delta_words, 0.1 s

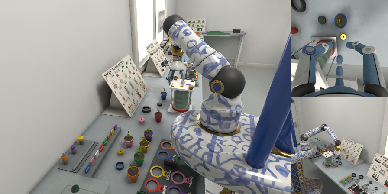R 178 474 1046, -9 98 -16, 79 17 60, 42, tips 0 -29 147, 25 14 146, -25 15 147. Base. Camera 602, -1 48 88, 100 2 0

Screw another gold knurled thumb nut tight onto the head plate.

R down 39 tipaway 0 open 1t500500500i500501500m499500500 B500500500
